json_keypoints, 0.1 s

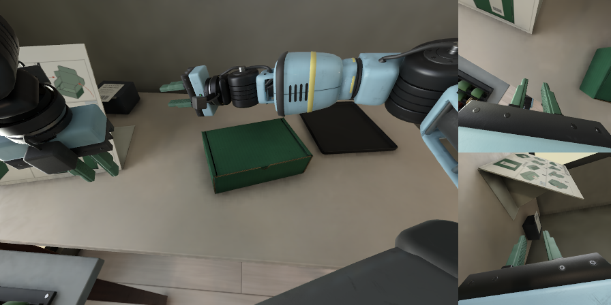R 692 3 142, 52 82 -24, 12 21 97, 34. L 475 138 142, 14 0 -99, 0 -100 0, 28. Base. Head -17 48. Camera 235 -23 394, 64 -20 -74, -29 -96 0
{"right": {"points": [630.3, -96.1, 170.9, 688.9, -3.1, 115.9, 695.4, 8.2, 168.3]}, "left": {"points": [457.3, 138.1, 261.1, 474.6, 113.7, 142.4, 474.4, 161.7, 142.2]}, "base": [0.0, 0.0, 0.000], "head": [-0.298, 0.839]}

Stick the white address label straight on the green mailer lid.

{"right": {"points": [629.3, -95.9, 170.9, 688.0, -2.8, 115.9, 694.4, 8.5, 168.3]}, "left": {"points": [457.0, 138.3, 261.3, 474.2, 113.8, 142.6, 474.0, 161.8, 142.4]}, "base": [34.4, 29.0, 0.018], "head": [-0.299, 0.837]}
